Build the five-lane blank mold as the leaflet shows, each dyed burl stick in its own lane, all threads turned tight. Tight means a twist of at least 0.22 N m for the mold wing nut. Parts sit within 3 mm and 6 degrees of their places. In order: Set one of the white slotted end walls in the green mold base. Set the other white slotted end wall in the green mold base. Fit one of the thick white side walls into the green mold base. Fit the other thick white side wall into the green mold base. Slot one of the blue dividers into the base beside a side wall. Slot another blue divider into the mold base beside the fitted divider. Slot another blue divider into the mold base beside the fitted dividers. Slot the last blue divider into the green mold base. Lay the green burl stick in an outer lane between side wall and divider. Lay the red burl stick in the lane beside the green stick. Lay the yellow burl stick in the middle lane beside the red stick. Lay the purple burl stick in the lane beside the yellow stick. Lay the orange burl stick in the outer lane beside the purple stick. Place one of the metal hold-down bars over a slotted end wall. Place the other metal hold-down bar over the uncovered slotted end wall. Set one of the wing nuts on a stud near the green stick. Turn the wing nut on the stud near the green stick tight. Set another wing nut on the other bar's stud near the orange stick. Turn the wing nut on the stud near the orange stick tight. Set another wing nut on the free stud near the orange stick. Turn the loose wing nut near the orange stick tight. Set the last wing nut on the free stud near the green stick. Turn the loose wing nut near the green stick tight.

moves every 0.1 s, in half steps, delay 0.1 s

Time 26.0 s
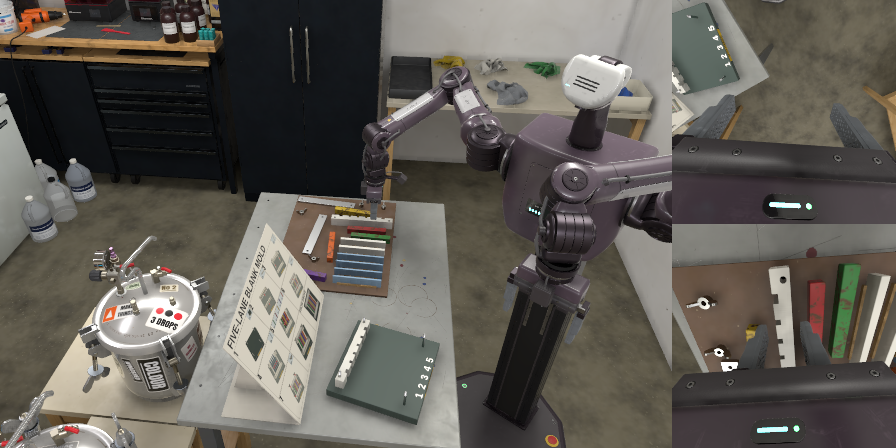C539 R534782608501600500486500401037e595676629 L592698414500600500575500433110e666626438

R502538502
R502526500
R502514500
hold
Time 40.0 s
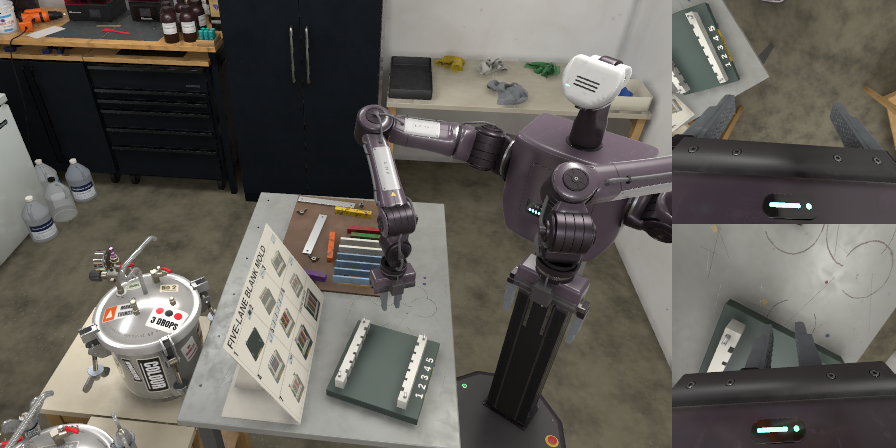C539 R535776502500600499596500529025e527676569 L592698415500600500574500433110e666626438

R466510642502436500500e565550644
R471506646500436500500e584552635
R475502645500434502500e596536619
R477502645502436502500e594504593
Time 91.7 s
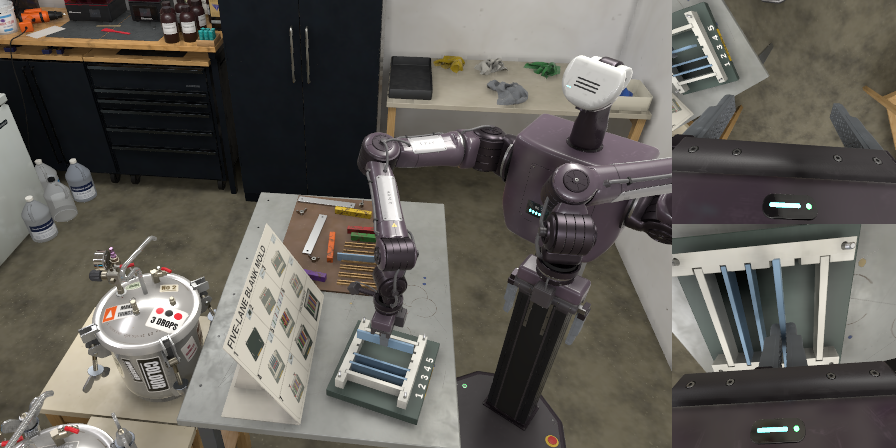C539 R530774466500600501537499593005e528678536 L592698414500600500575500433110e666626438

R504510497
hold
hold
hold
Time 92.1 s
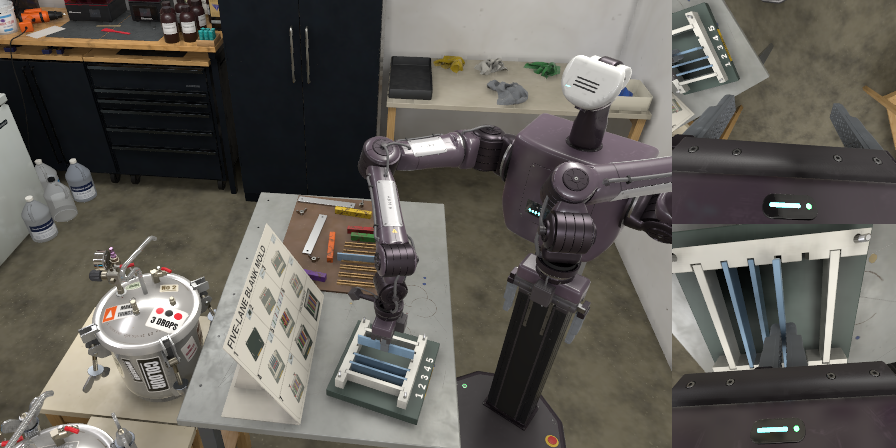C539 R530776465500600500538500593005e529680534 L592697415500600500575500433110e666626438

hold
R502500502
R502502502500502500500
R502504502
R502504502
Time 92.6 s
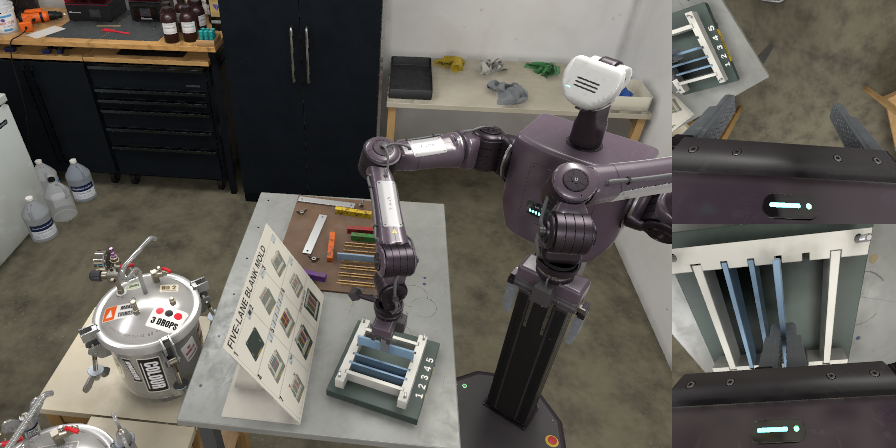C539 R530777464500600500538500592005e529680534 L592698414500600500575500433110e666626438

R502504502
R502506502
R502510502
R502510502
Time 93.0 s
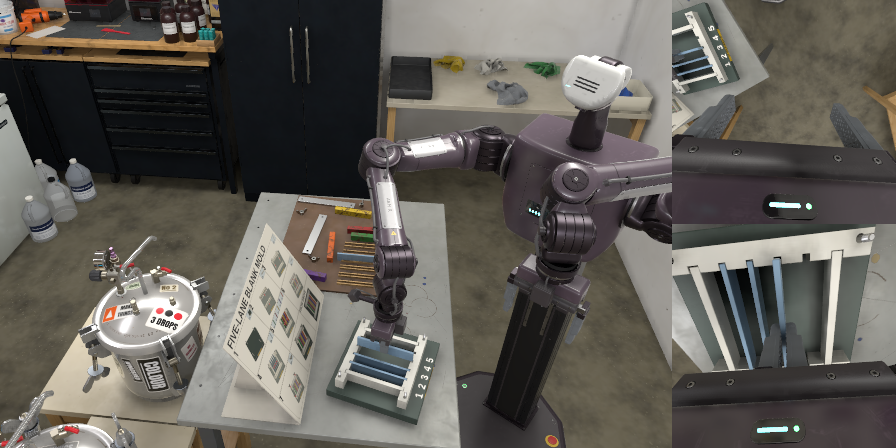C539 R530778465500600500538500592005e529681534 L592698414500600500575500433110e666626438

R502508502
R502508500
R504510499
R504508501
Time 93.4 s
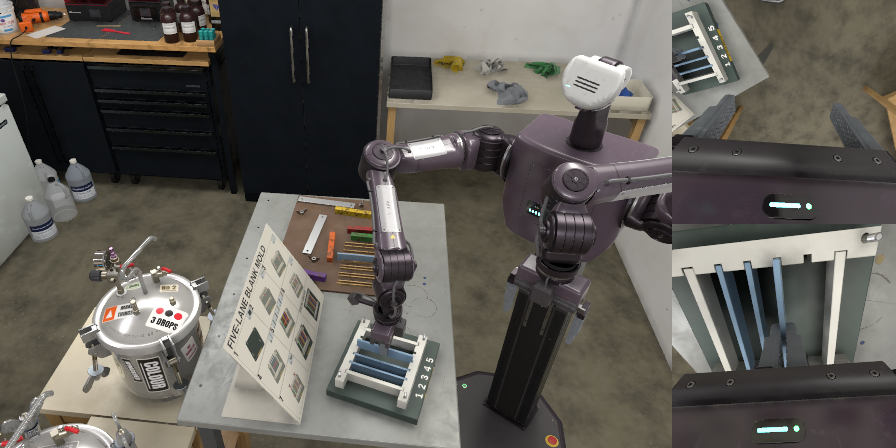C539 R529781465500600500538500592005e529682533 L592698414500600500575500433110e666626438

R502508502
R502510502
R502510502
R502508502
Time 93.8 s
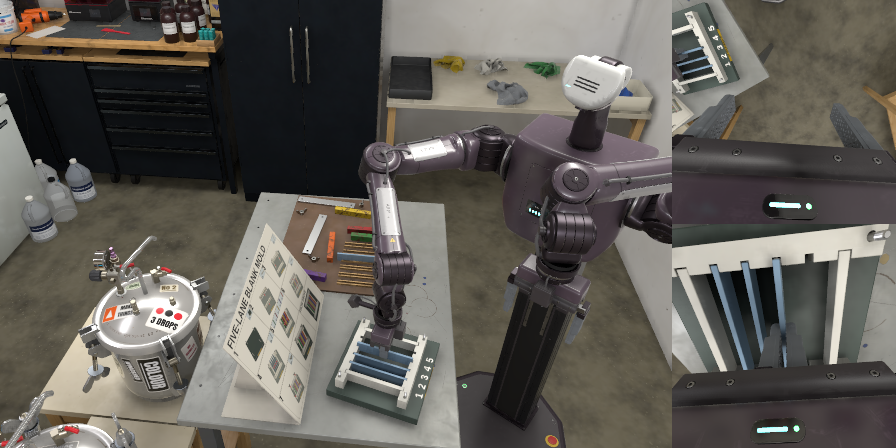C539 R530783464500600500538500592005e529684533 L592698414500600500575500433110e666626438

R502508502
R502508502
hold
R504500501
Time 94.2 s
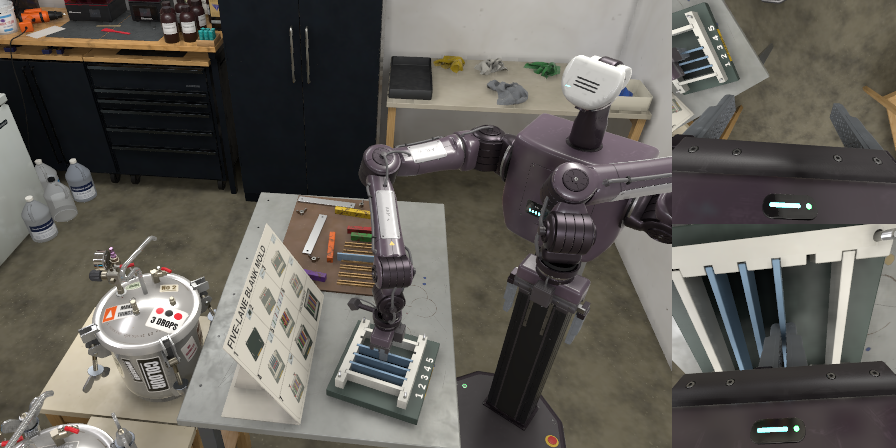C539 R529785465500600500538500592005e529685532 L592698414500600500575500433110e666626438

hold
hold
R502498502500500500511
hold
hold
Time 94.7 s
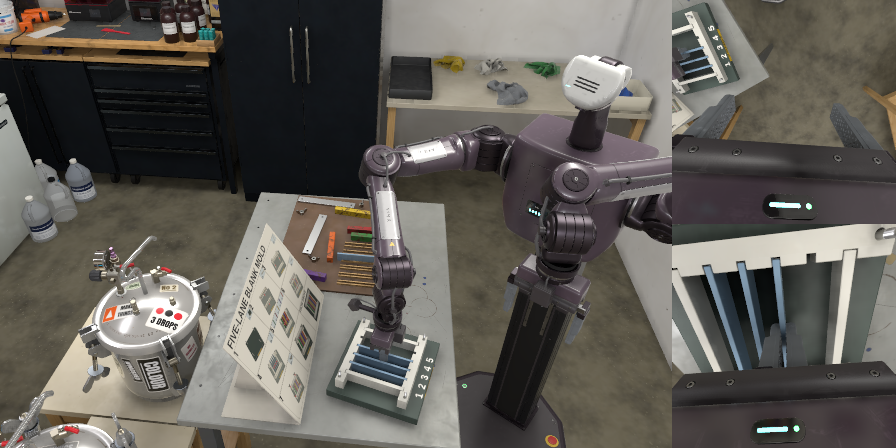C539 R530786464500600500538500592005e529685532 L592698414500600500575500433110e666626438

hold
hold
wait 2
R502494502
R502486502500500502500
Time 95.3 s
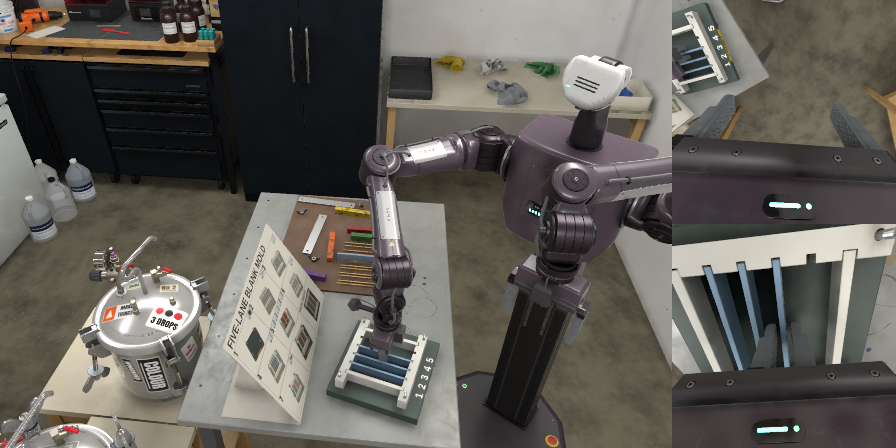C539 R530786465500600500538500592016e529685532 L592698414500600500575500433110e666626438

R502476500
R502470500
R502474502
R503482504502500500504e503486492
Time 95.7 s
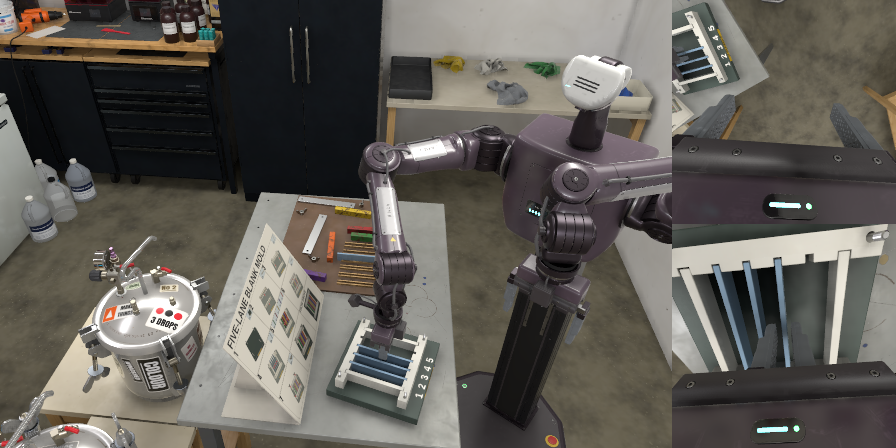C539 R529781464500600500538500592016e529683533 L592698414500600500575500433110e666626438

R502484514
R500484528500498500500
R496482557500496500500
R494476584500494500500
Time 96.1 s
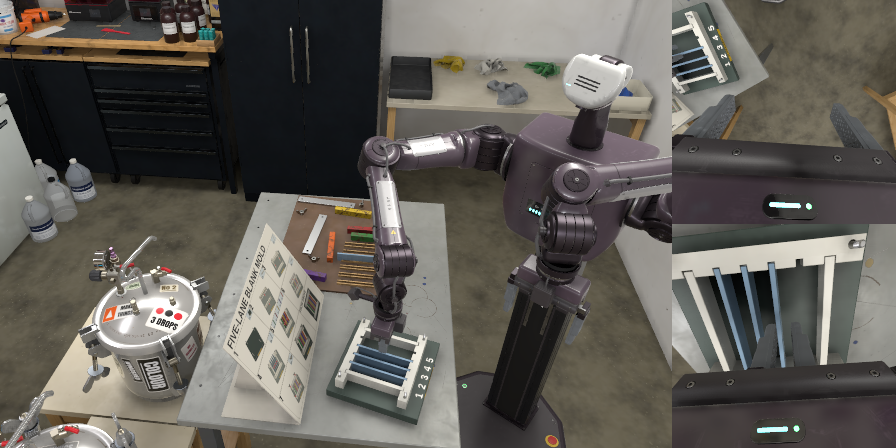C539 R529778467500600501538500593016e528680536 L592698414500600500575500433110e666625437

R490480615500492500500
R488490637500490500500
R485498650500490500500
R486504654500490500500
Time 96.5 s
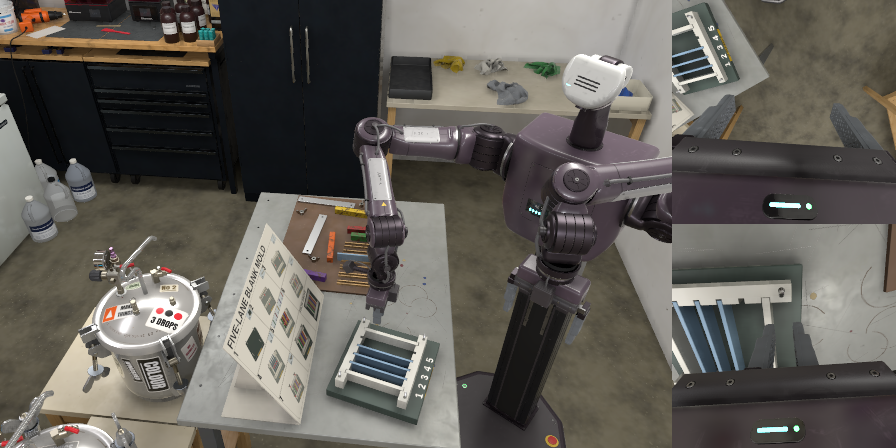C539 R527774491500600500532500595020e526679560 L592698414500600500575500433110e667625437

R488512653500492500500
R488518651502492500500
R488520651502490500500
R489518645500490500500
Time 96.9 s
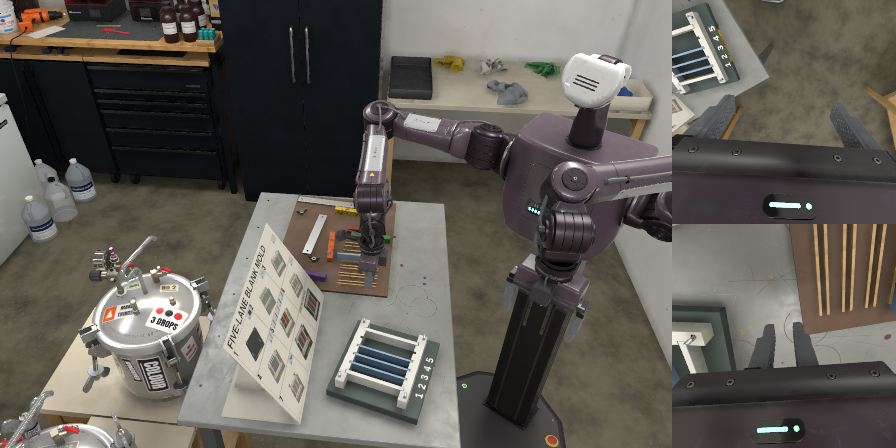C539 R523777525500600500525500597020e537684594 L592697415500600500575500433110e666625437

R491512633500492500500
R493504616502492500500e572502564
R492500586502494502500e548482539
R494498555502496502500e527482520
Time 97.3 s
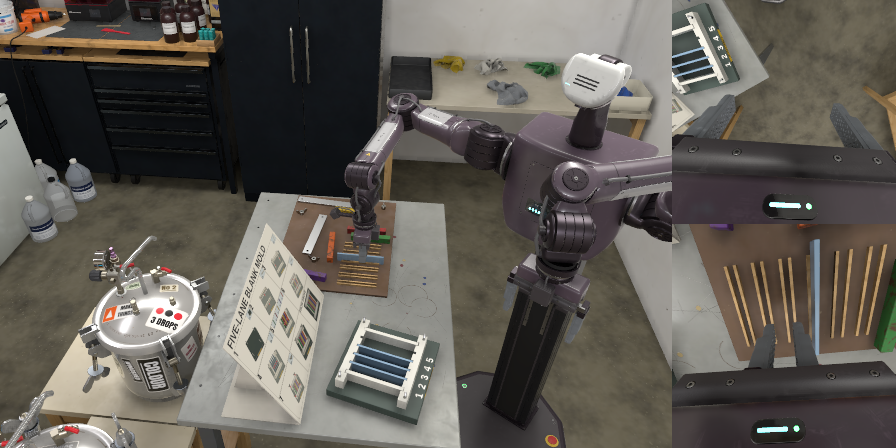C539 R521780555500600499519500598020e556689615 L592697415500600500575500433110e666626437

R498498527e511490508
R501500510e503494504
R502498502500500500500
hold
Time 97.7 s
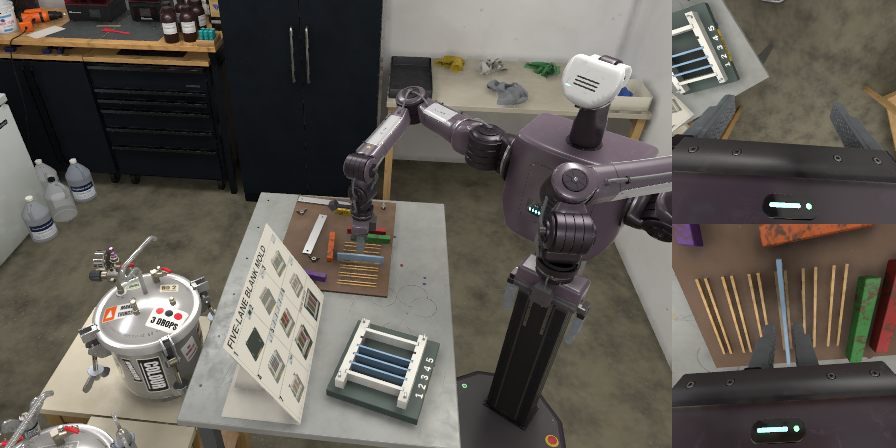C539 R520780563500600500517500599020e561686619 L592698414500600500575500433110e666626438

R504498501
hold
hold
R504502499
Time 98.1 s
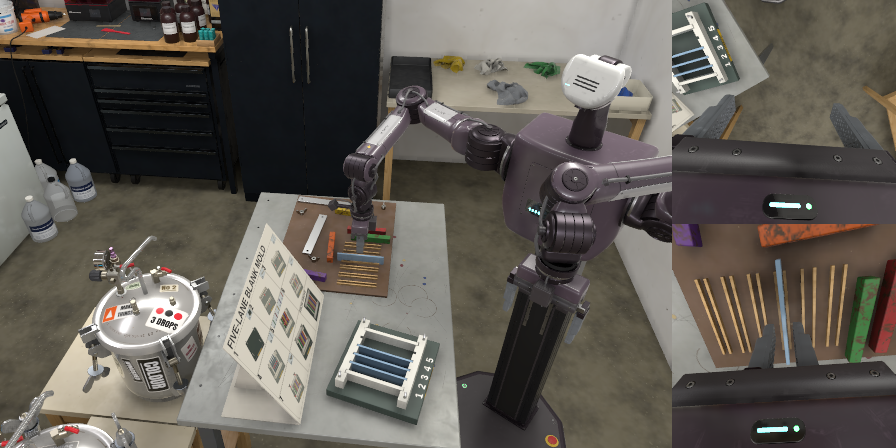C539 R520780563500600500517500599020e561686619 L592698415500600500575500433110e666626438

R504506499
R504518499
R504530501
R504536501
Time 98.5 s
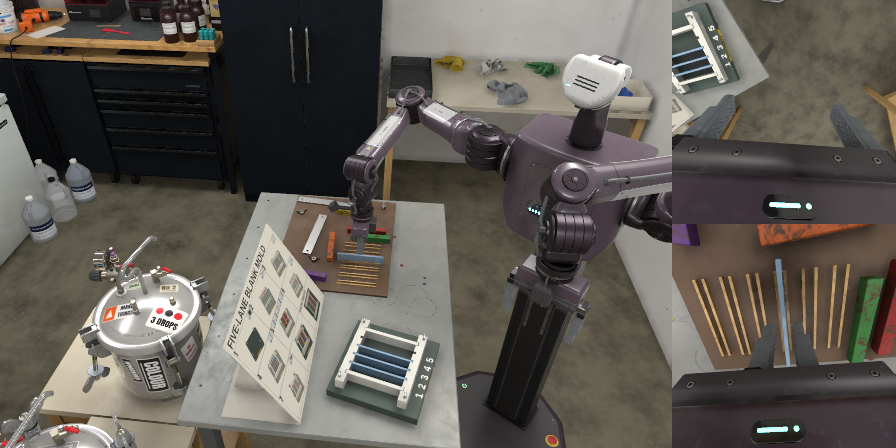C539 R520782563500600500517500599020e561686618 L592698414500600500575500433110e666626438

R504536501
R504526499
R502514500
hold
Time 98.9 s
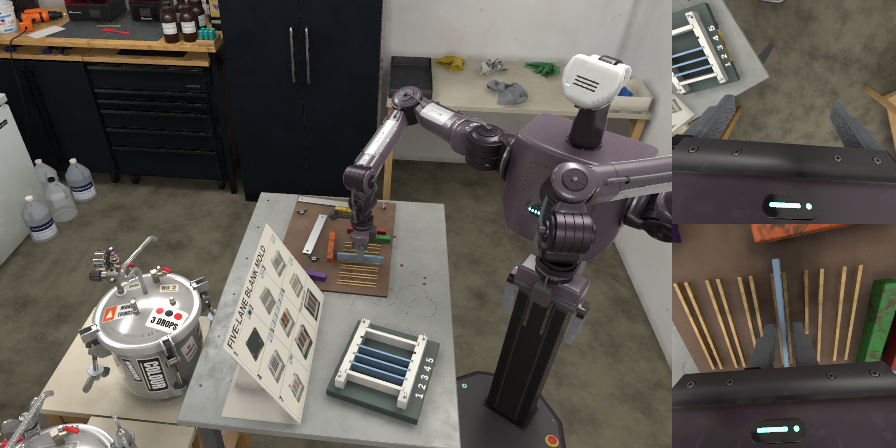C539 R520790563500600500517500599020e558685616 L592698415500600500575500433110e666626438

hold
R504498499500500500480
hold
hold
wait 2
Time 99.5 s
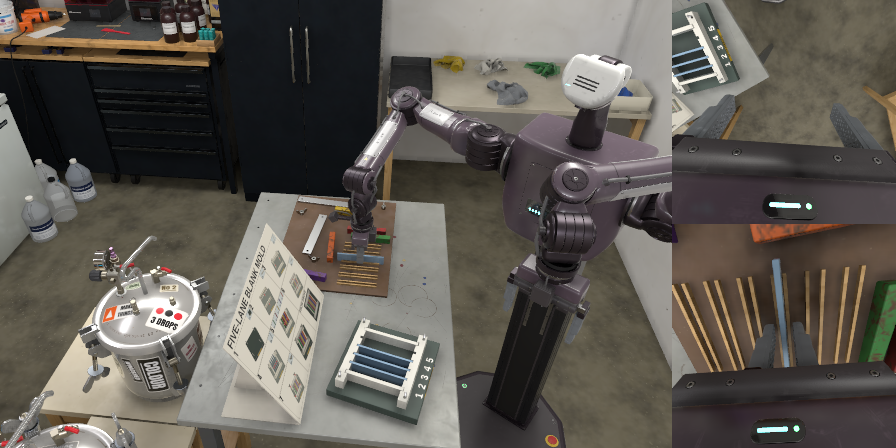C539 R520791563500600500517500599020e557685616 L592698415500600500575500433110e666626438

hold
hold
hold
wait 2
R504490501
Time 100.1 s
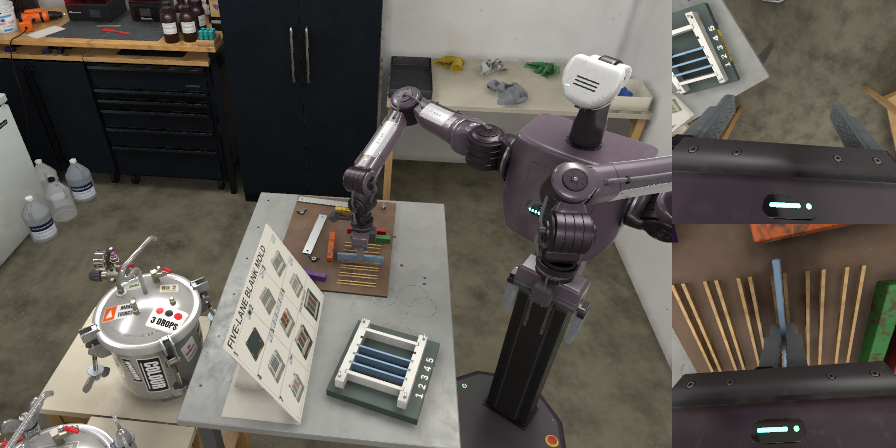C539 R520791563500600500517500599005e557685616 L592698415500600500575500433110e666626438

R504480501
R502472500
R502466502
R504472499
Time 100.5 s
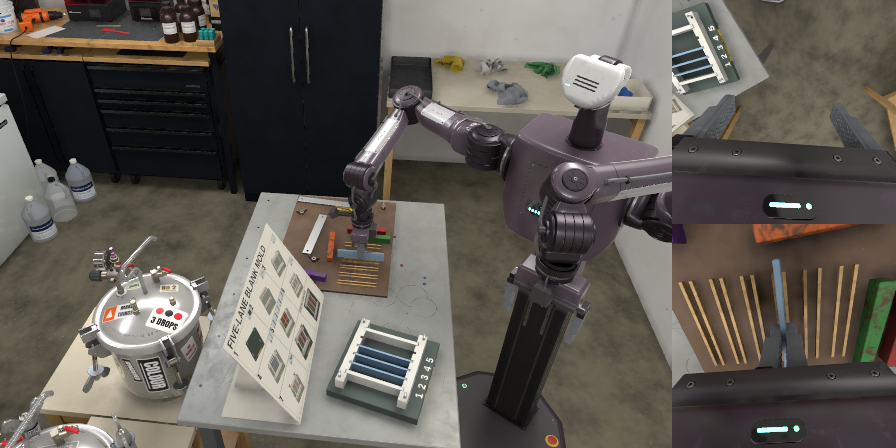C539 R520786563500600500517500599005e559685617 L592698415500600500575500433110e666626438

R504482497
R498490486
R491494469500502500500
R483488440500506500500
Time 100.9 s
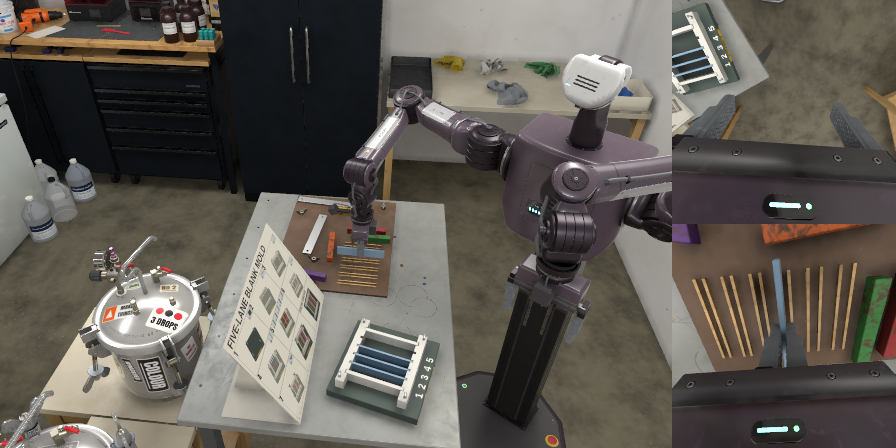C539 R519783561500600500517500599005e559685617 L592697415500600500575500433110e666626438

R477478410500506500500
R479468382500508500500
R482462363500510500500
R495462353500510500500
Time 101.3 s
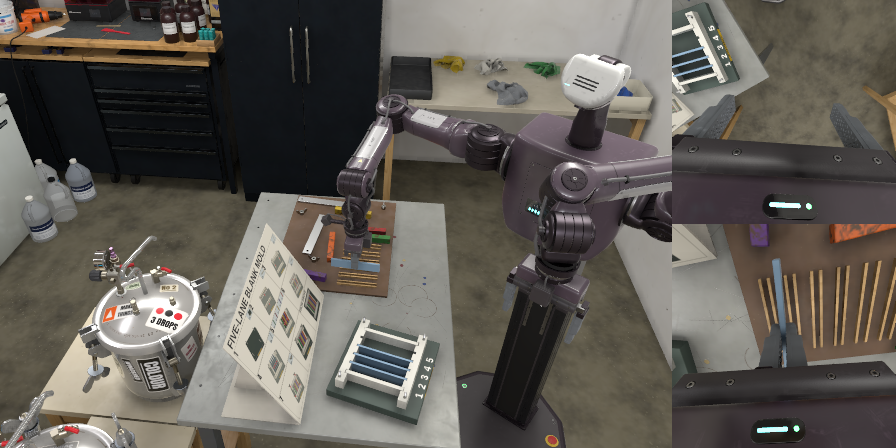C539 R514778539500600500523500597005e545686605 L592698415500600500575500433110e666626438

R508466349500508500500e429492375 Le496502501
R525474351500508500500e442482367
R535482353500510502500e457464357
R550492357498510500500e474448350
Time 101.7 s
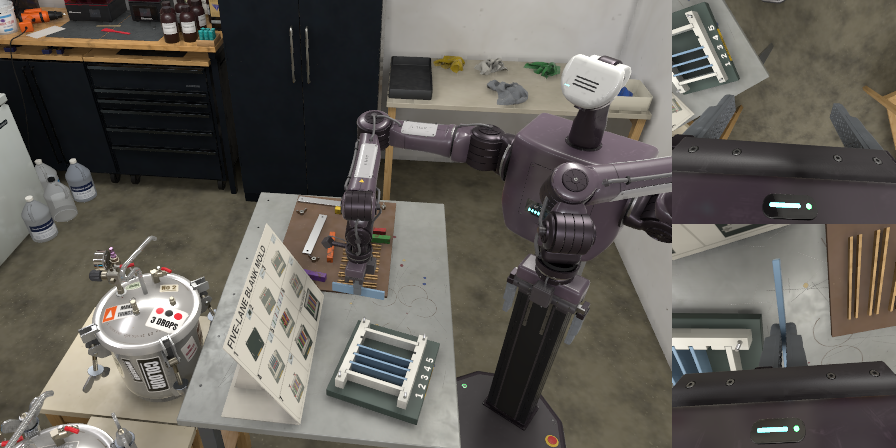C539 R516772505501600501530499596005e529685579 L592698414500600500575500433110e666626437

R556494369498510500500e490458362
R559500390500508502500e501482381
R558506411498508500500e508498402
R544512441498506500500e508508432
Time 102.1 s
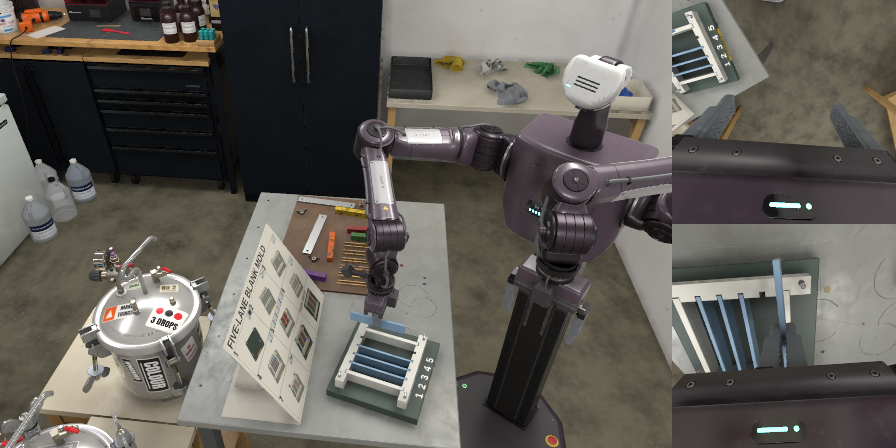C539 R527772478500600501536499593005e526677549 L592698414500600500575500433110e666626438

R528518468
R512518486
R506514497
R502508502
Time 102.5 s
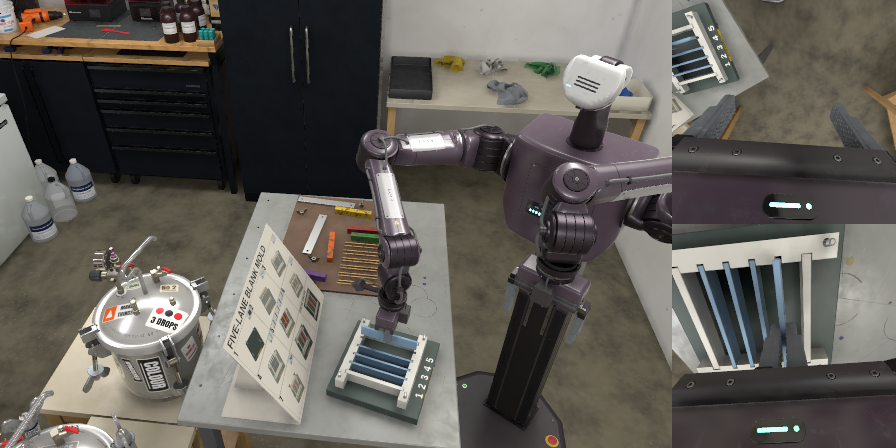C539 R532775471500600500538500592005e527678539 L592697414500600500574500433110e666626438

hold
hold
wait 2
R502500502500502500500
R502502502
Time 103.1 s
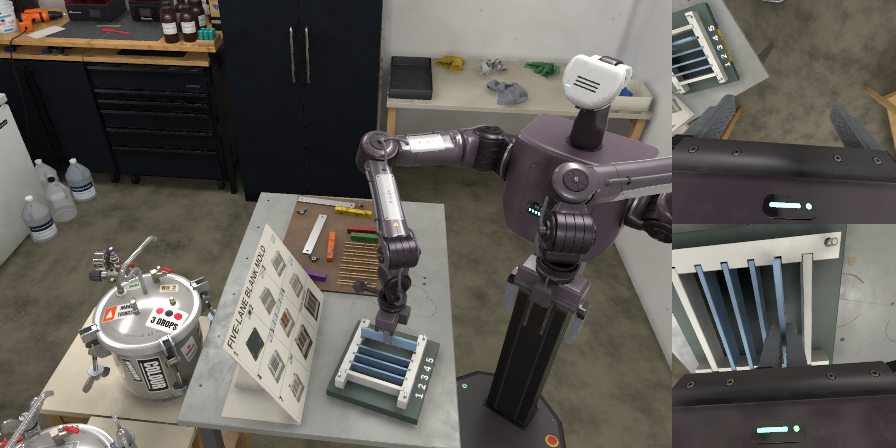C539 R532776471500600500538500593005e527679539 L592698414500600500575500433110e666626438

R502504502
R502504500
R502506500
R504508501
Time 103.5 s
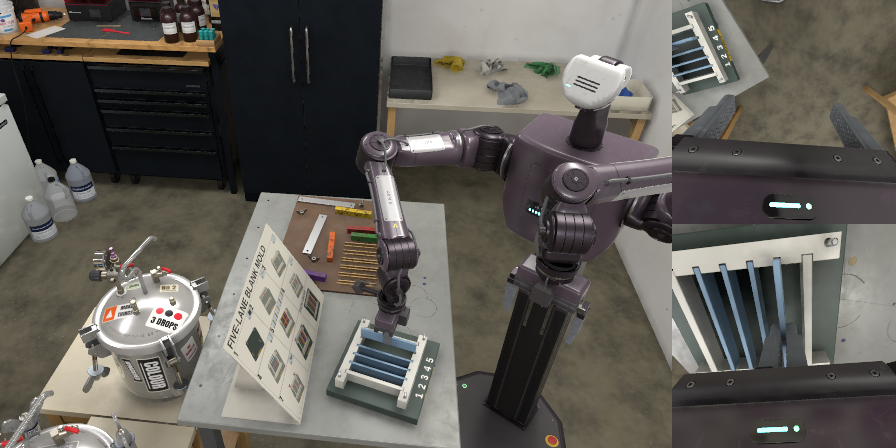C539 R532777471500600500539500592005e527680539 L592698414500600500575500433110e666626438

R504510501
R502510502
R502508502
R502508502
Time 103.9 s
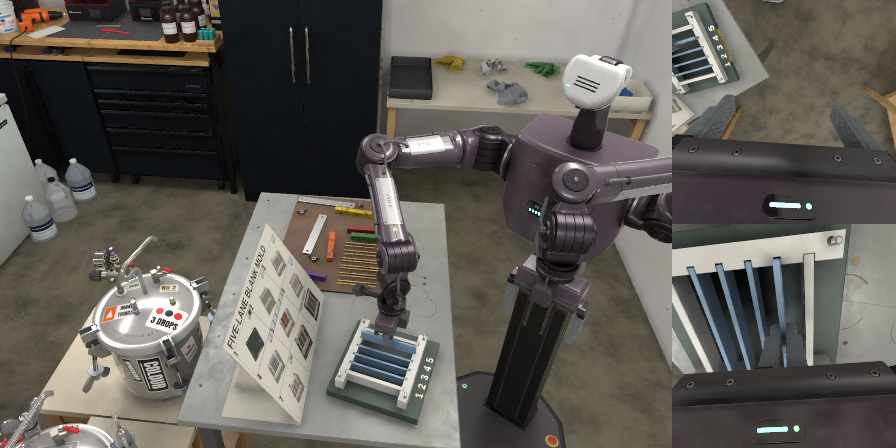C539 R532780471500600500539500592005e527681539 L592698414500600500575500433110e666626438

R502508502
R502510500
R502510500
R502508502
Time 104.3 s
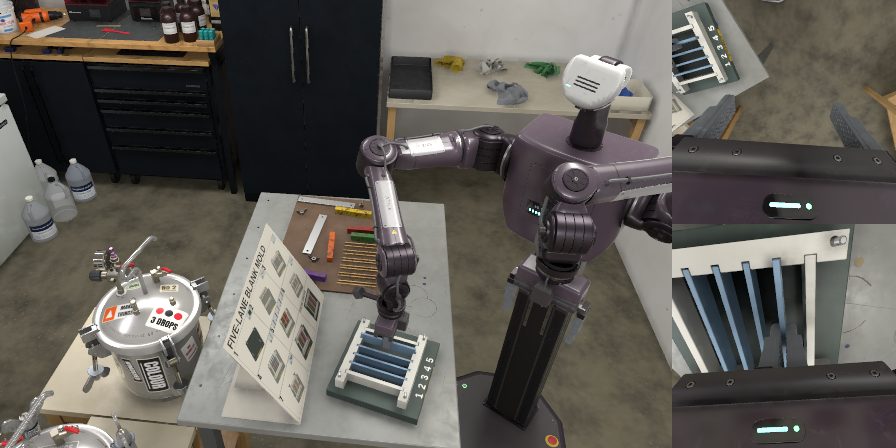C539 R532782471500600501539499592005e527682538 L592698414500600500575500433110e666626438

R504508501
R504508501
R502508502
R502508502
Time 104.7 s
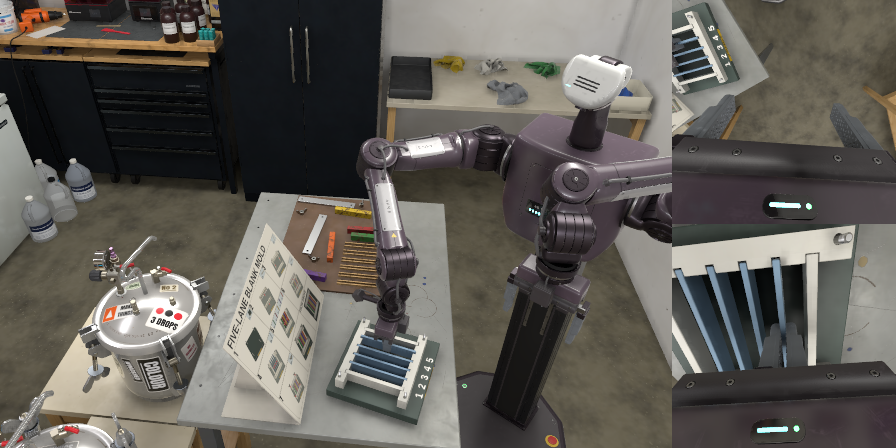C539 R532785471500600500539500592005e527683538 L592698414500600500575500433110e666626438

hold
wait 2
R502498500500500500511
hold
hold
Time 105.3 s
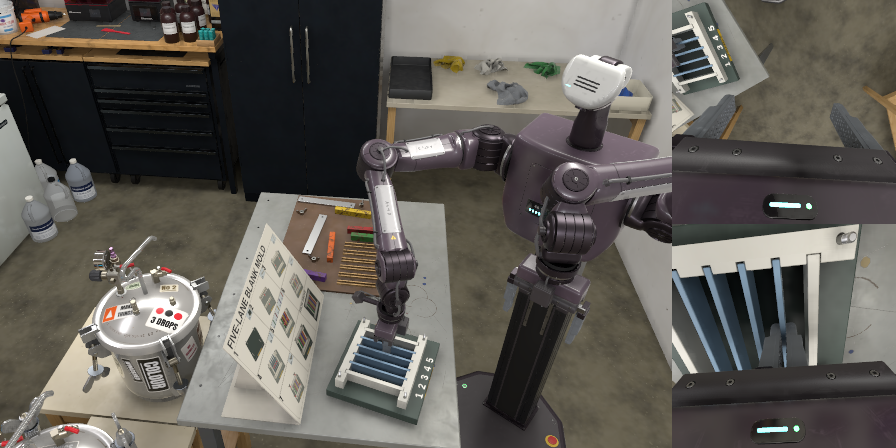C539 R532786471500600500539500592005e527684537 L592698414500600500575500433110e666626438

hold
hold
hold
R502494502
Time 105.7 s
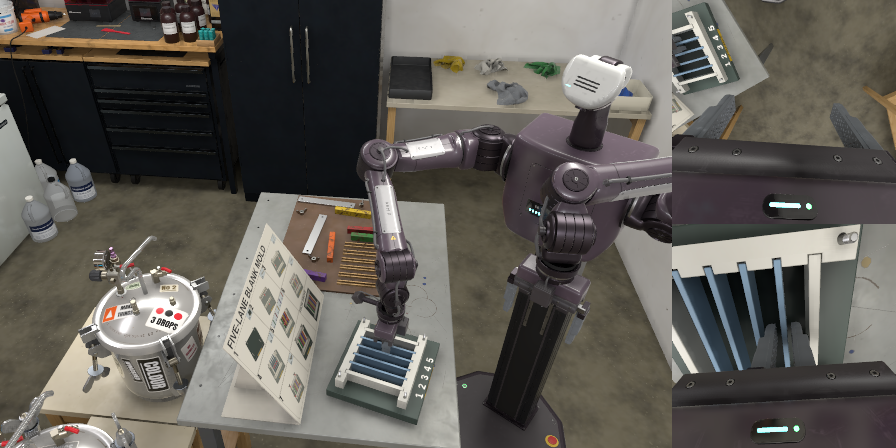C539 R532786471500600500539500592016e527684537 L592698414500600500575500433110e666626438

R502488502
R502480502
R504472501
R504470501
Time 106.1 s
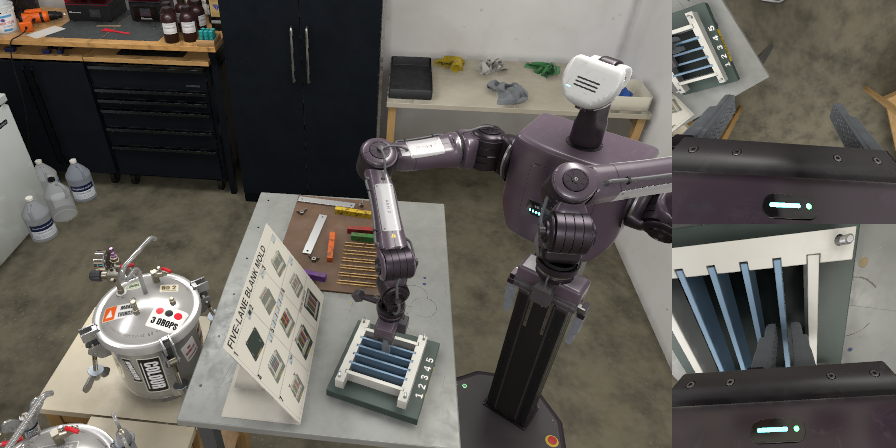C539 R532784471500600500539500592016e527683538 L592698414500600500575500433110e666626438

R502476502
R499482510500500500510
R497482521500498500500
R492480544500496500500
